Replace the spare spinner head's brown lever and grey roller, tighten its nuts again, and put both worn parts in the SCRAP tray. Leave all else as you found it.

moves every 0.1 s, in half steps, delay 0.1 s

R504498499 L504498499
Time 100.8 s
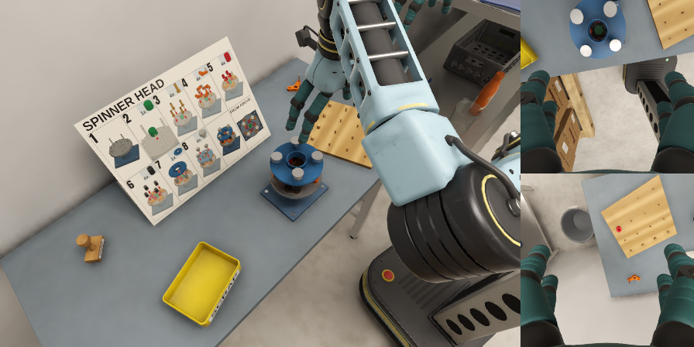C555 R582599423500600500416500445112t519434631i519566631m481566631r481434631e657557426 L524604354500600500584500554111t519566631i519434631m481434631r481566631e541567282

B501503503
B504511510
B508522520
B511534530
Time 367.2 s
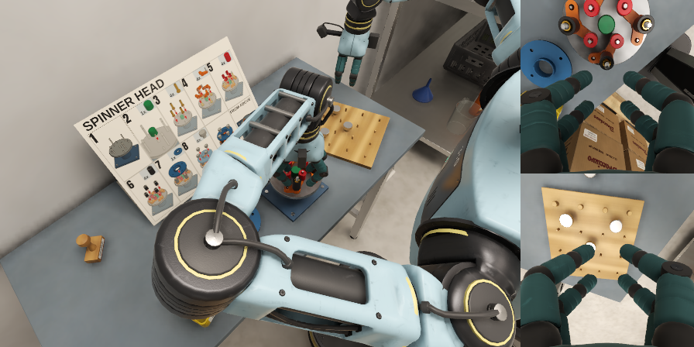C555 R549639424500600500533500594024t519480631i519521631m481520631r481480631e625587434 L511638345501600500600499500039t518528631i519473632m481473631r481527631e482571275

L441516478500414502500
L425526474500386502500r500502500e495508460
L414538474500368500500e495510462
L411554479500356500500e495514470
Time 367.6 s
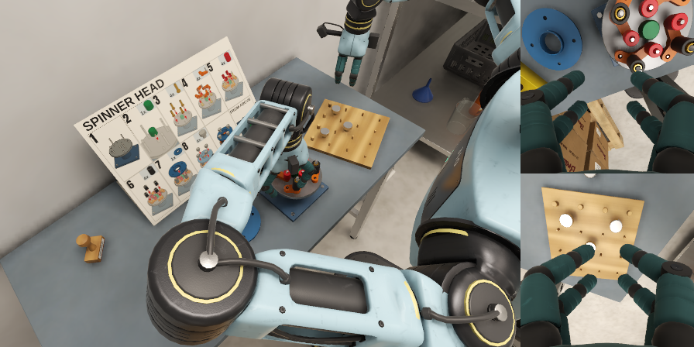C555 R549639424500600500533500594024t519480631i519521631m481520631r481480631e625587434 L501642342500600500586500550046t518531631i519469631m481469631r481531631e481572270

L412568483500352500500e493522483
L412580487500350502500e493526493
L413586491498352502500e491532506
L417586492498360502500e492532510
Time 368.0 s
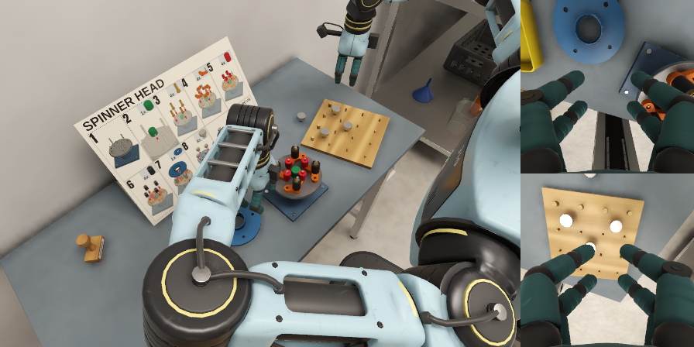C555 R549639424500600500533500594024t519480631i519521631m481520631r481480631e625587434 L489652341500600500534500594046t518531631i519469631m481469631r481531631e481575267

L424580493500374502500e492530514
L438564494500400502500
L455548496500428502500
L473526497500456502500
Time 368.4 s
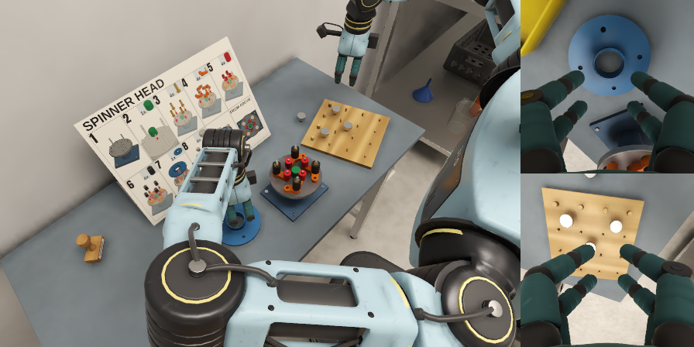C555 R549639424500600500533500594024t519480631i519521631m481520631r481480631e625587434 L476664340500600500465501594046t518531631i519469631m481469631r481531631e479580269

hold
L498504498
hold
hold
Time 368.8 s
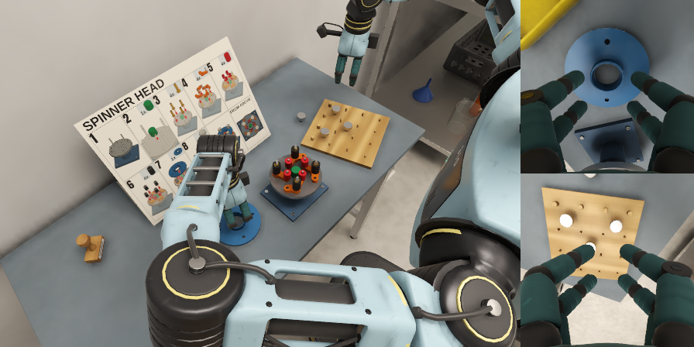C555 R549639424500600500533500594024t519480631i519521631m481520631r481480631e625587434 L475666340500600500456500590046t518531631i519469631m481469631r481531631e479581269

hold
L502504498
L502510498
L502524498
L502538498
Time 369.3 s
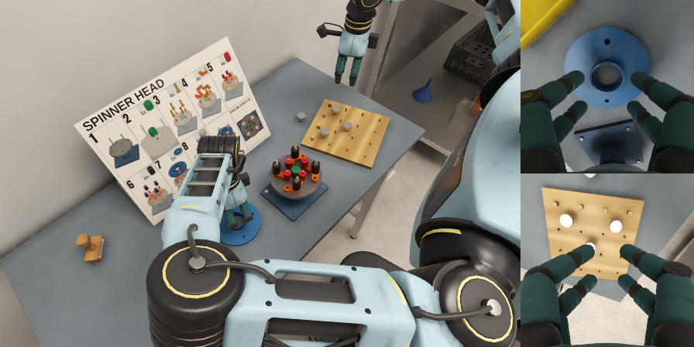C555 R549639424500600500533500594024t519480631i519521631m481520631r481480631e625587434 L475668340500600500456500590046t518531631i519469631m481469631r481531631e479582270

L502550498
L500554498
L502544498
L502530498
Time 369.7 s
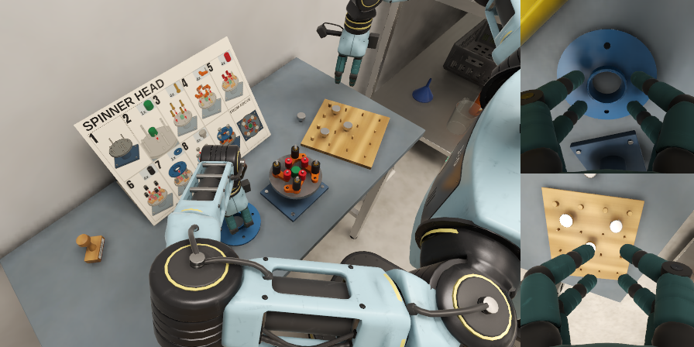C555 R549639424500600500533500594024t519480631i519521631m481520631r481480631e625587434 L475675340500600499456501590046t518531631i519469631m481469631r481531631e478585272

hold
hold
hold
hold
Lt500488500i500512500m500512500r500488500
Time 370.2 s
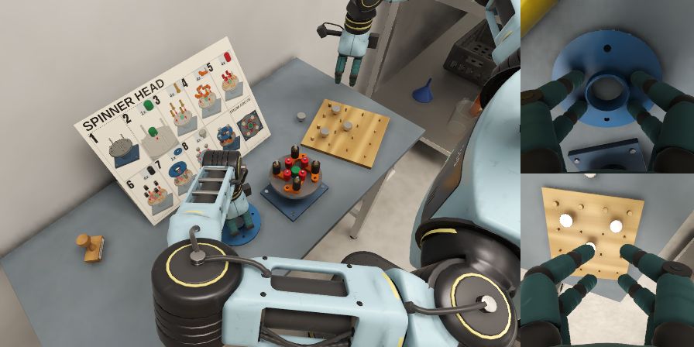C555 R549639424500600500533500594024t519480631i519521631m481520631r481480631e625587434 L475677340500600500456500590046t518531631i519469631m481469631r481531631e478586272

Lt500493499i500510498m500510498r500490498
Lt500484496i500525492m500524493r500475493
Lt500476490i500536482m500535483r500464483
Lt500474489i500537481m500537481r500462481
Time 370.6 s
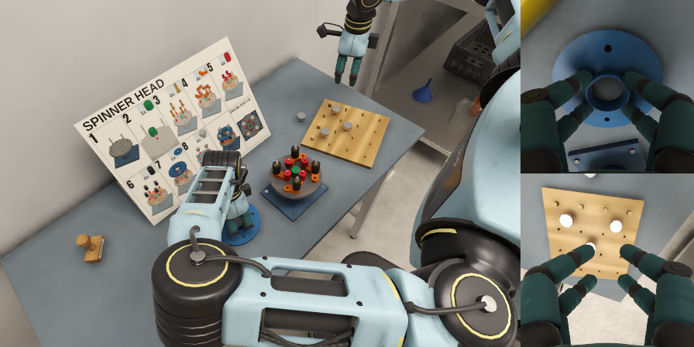C555 R549639424500600500533500594024t519480631i519521631m481520631r481480631e625587434 L475677340500600500456500590027t519522630i519479630m481478630r481522630e478586272

Lt500476490
Lr500464481
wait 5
L502494498
L502486498
L502468500
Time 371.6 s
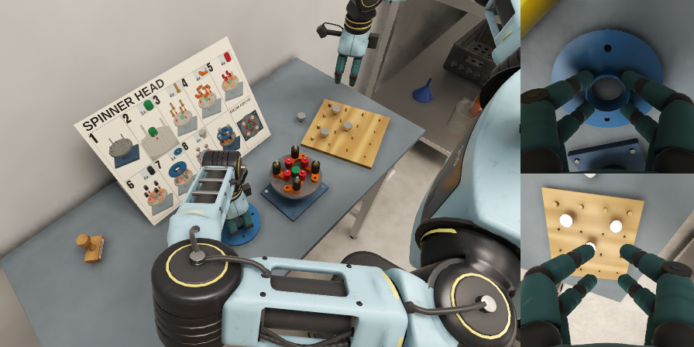C555 R549639424500600500533500594024t519480631i519521631m481520631r481480631e625587434 L475677340500600500456500590026t519521630i519479630m481479630r481522630e478586272

L504450501502502500500
L516422507500508500500
L526398512500516500500
L545376523500524500500e512444500
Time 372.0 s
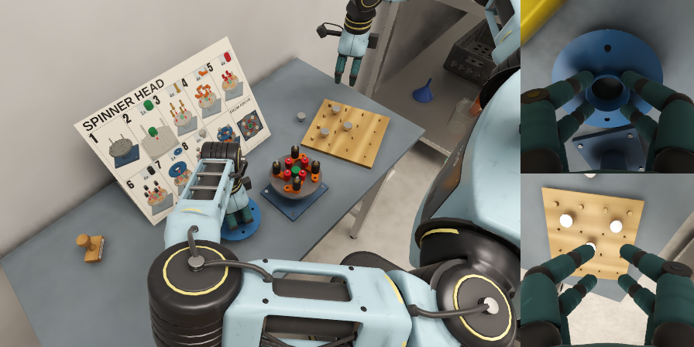C555 R549639424500600500533500594024t519480631i519521631m481520631r481480631e625587434 L476667341500600500459500591026t519521630i519479630m481479630r481522630e479582270

L558366531500530500500e515438505
L574366540500534500500
L587376548500536500500
L603400557500538498500
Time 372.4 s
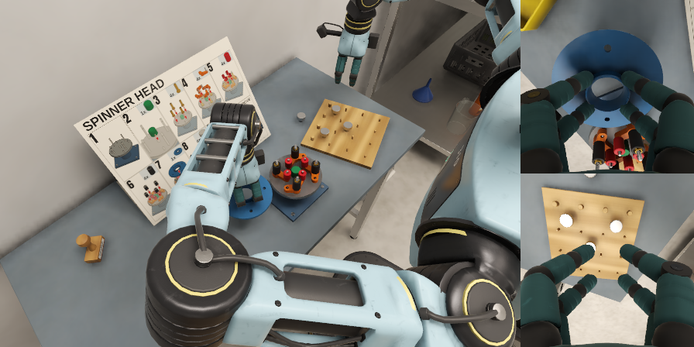C555 R549639424500600500533500594024t519480631i519521631m481520631r481480631e625587434 L486647346499600501475499597026t519521630i519479630m481479630r481522630e481572272

L615426567500538498500
L622454570500536498500
L617478569500532500500
L597502554500526500500e524492581
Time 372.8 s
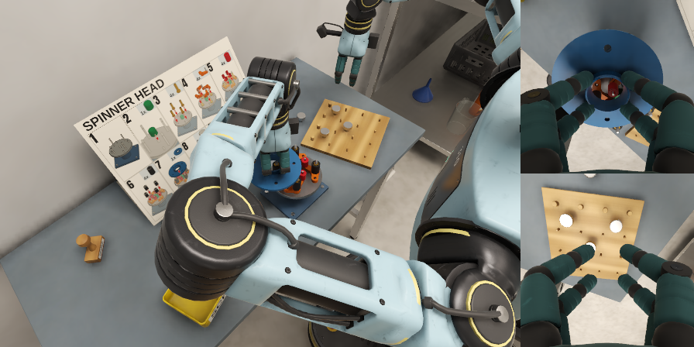C555 R549639424500600500533500594024t519480631i519521631m481520631r481480631e625587434 L504637357499600500494500600026t519521630i519479630m481479630r481522630e485568284

L570520539500518500500e519500562
L540528521
L518526509502504498500
L506518501
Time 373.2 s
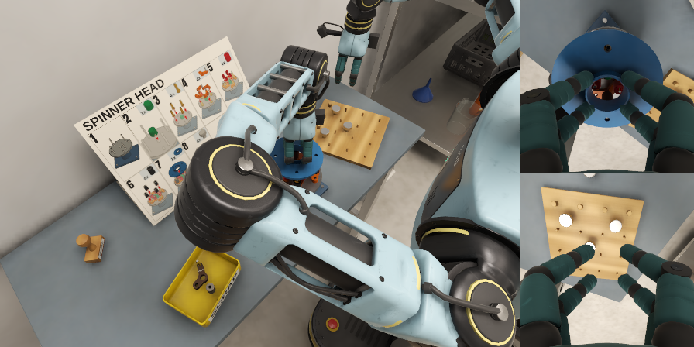C555 R549639424500600500533500594024t519480631i519521631m481520631r481480631e625587434 L513641362499600500502500600026t519521630i519479630m481479630r481522630e487568292

L502508498
hold
hold
L502500498
L499504496
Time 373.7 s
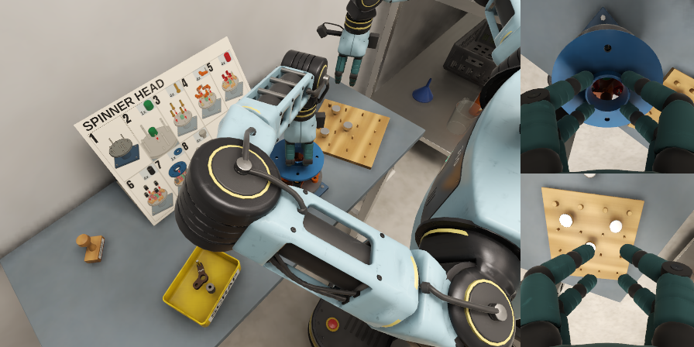C555 R549639424500600500533500594024t519480631i519521631m481520631r481480631e625587433 L513642362500600500502500600026t519521630i519479630m481479630r481522630e487569292

L499510496
L499516496
L501520496
L502520498
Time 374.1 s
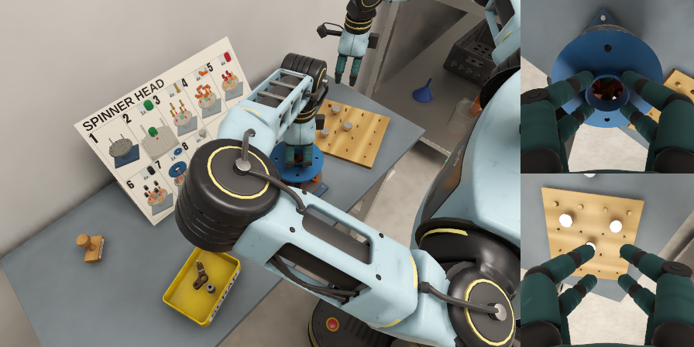C555 R549639424500600500533500594024t519480631i519521631m481520631r481480631e625587434 L513644362500600500502500600026t519521630i519479630m481479630r481522630e487569292

hold
hold
hold
hold
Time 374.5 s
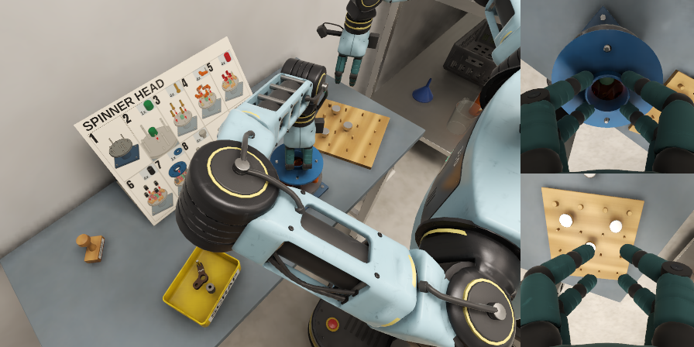C555 R549639424500600500533500594024t519480631i519521631m481520631r481480631e625587434 L513646362500600500502500600026t519521630i519479630m481479630r481522630e487570293

R496506501500484500500t500496500i500504500m500504500r500496500 L500500498t499483493i501528488m501528487r501471487
R489514504500464498500 Lt500494498i500510497m500510497r500490497
R477526510500428498500 Lt500501500i500499500m500499500r500501500
R464538514499396496500 Lt500503500i500497500m500497500r500503500
R452548518501370496500e442502504 Lt500505500i500495500m500495500r500505500
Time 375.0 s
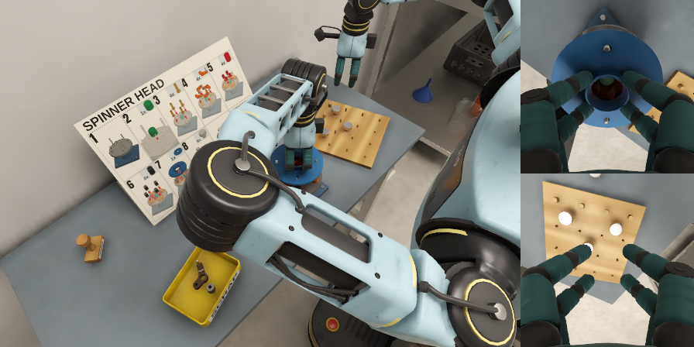C555 R547641425501600499512500599032t519476631i519524631m481523631r481477631e622588434 L513646362500600500502500600030t519523630i519477630m481477630r481523630e487570293

R442554518503354495500 Lt500507500i500493500m500493500r500507500
R436556517504346497500 Lt500506501i500492501m500492501r500508501
R431558514504344497500 L501498496i500492501m500495501r500507501
R427558511506342497500 L501494496i500494501r500504501
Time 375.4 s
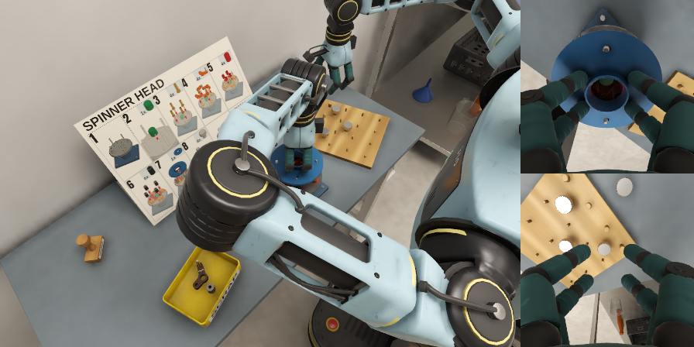C555 R538650428504600502440501580032t519476631i519524631m481524631r481476631e611589434 L513646362500600500502500600043t519530630i519470631m481470631r481530631e487570293

R426558509506342499500e426518493 L501486496i500495500
R425556503506346501500e431512490 L499468492i500499500r500499500
R431552498506356501500 L493452485500498500500i500502500
R442542496507382503500 L479448461500490500500i500503500
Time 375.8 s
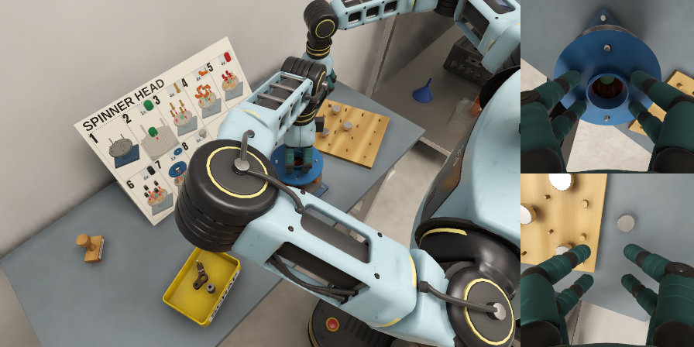C555 R527659430501600506400501509032t519476631i519524631m481524631r481476631e600592433 L512643362500600500502500600049t519531631i519466631m481468631r481532631e487569291

R457530495505410503500 L462454435500482500500i500503500
R475516494502446502500 L441472403500472500500
R487508494502472502500 L424488379500466500500e481500369
R495502497 L415500362498462500500e487510352
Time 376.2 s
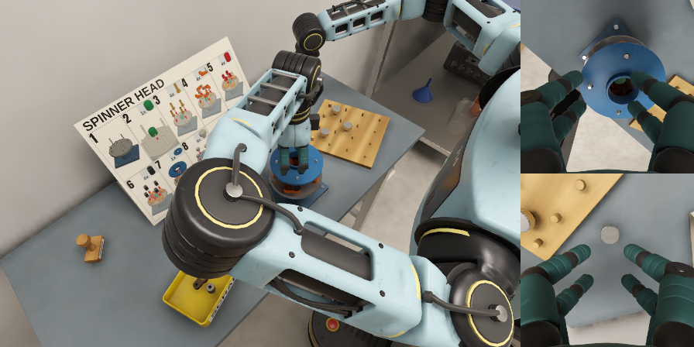C555 R520664430498600508407501462032t519476631i519524631m481524631r481476631e596593432 L506637352500600501492499600046t519531631i519468631m481468631r481532631e484567277

L412504357498460500500e498520346
L412506355498460500500e510532344
L412508355498460500500e520544348
L413508359498460500500e530552357
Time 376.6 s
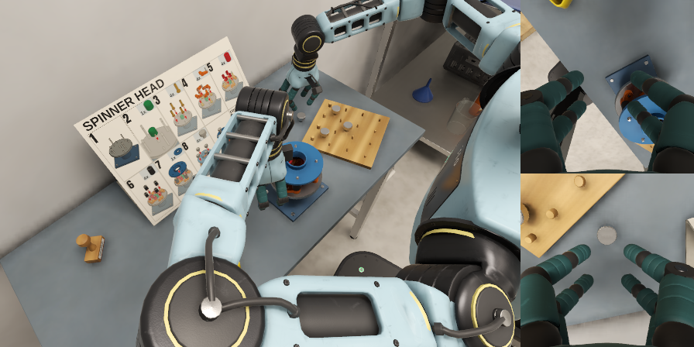C555 R520664430497600508408500460032t519476631i519524631m481524631r481476631e596593432 L492637331500600501472499596046t519531631i519469631m481468631r481531631e484571252

L418508366498462500500e537556374
L432506390498468500500
L451504417498476500500
L471502450
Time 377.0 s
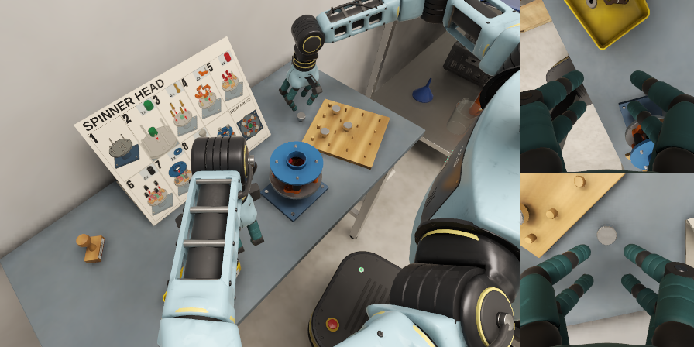C555 R520664429497600508408500460032t519476631i519524631m481524631r481476631e596593432 L479638311500600501454499589046t519531631i519469631m481468631r481531631e490579234

hold
hold
L499500496
hold
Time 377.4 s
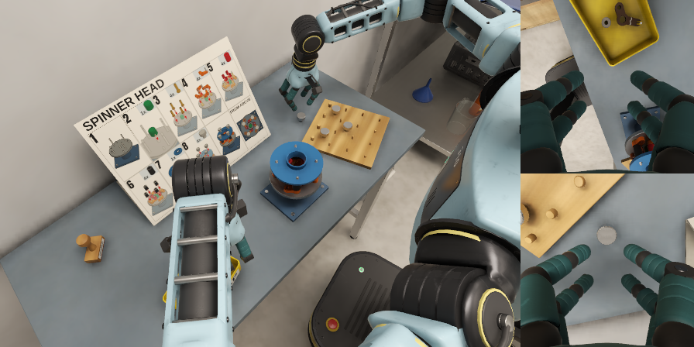C555 R520664430497600508408500460032t519476631i519524631m481524631r481476631e596593432 L477639307500600501450499587046t519531631i519469631m481468631r481531631e491581231

hold
R504502499
R504510499
R504524499
R502538500498500500500
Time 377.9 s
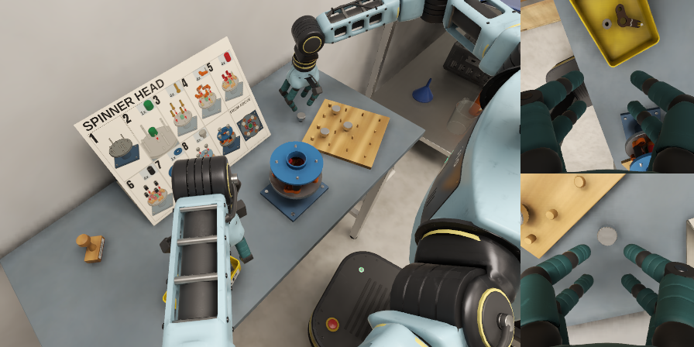C555 R520666430497600508408500460032t519476631i519524631m481524631r481476631e596594432 L476639307500600500450500587046t519531631i519469631m481468631r481531631e491581231

R502550500
R502554500
R502544500
R502530500
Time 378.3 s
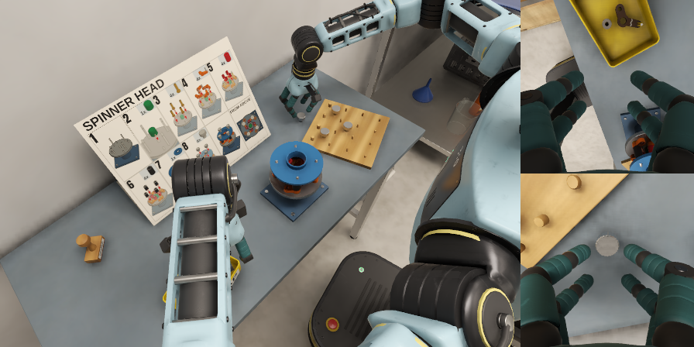C555 R520673430497600507408500460032t519476631i519524631m481524631r481476631e595597432 L476639307500600500450500587046t519531631i519469631m481468631r481531631e491581231

hold
R502506500
hold
hold
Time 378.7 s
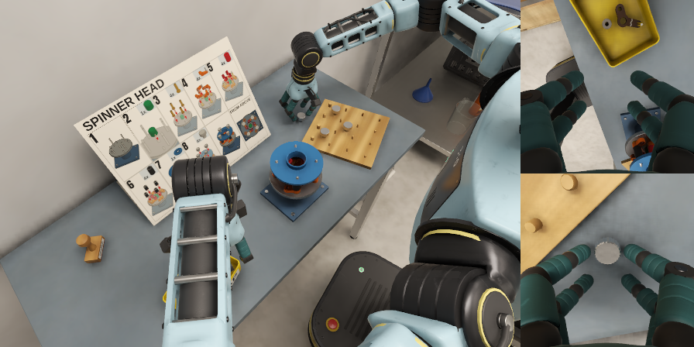C555 R520675430497600507408500460032t519476631i519524631m481524631r481476631e595598432 L476639307500600500450500587046t519531631i519469631m481468631r481531631e491581231

hold
Rt500504500i500494500m500495500r500505500
hold
Rt500504500i500494500r500505500
Rt500504500i500494499m500496500r500505500
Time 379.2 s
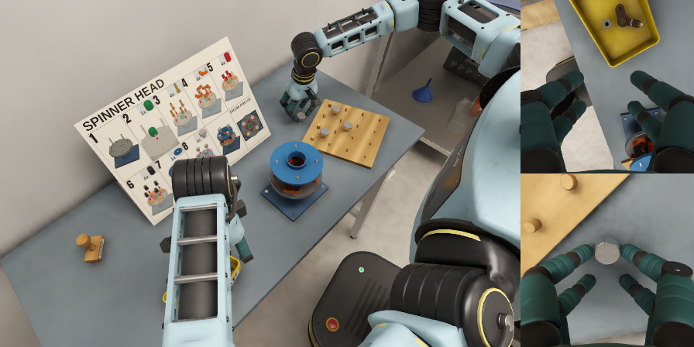C555 R520675430497600507408500460024t519480631i519520632m481520631r481480631e595598432 L476639307500600500450500587046t519531631i519469631m481468631r481531631e491581231

Rt500504500m500496500r500505500
Rt499500500i500498499m500499500r500501500
Rt500505498i500489496m500492497r500508497
Rt500510496i500481493m500485494r500515493
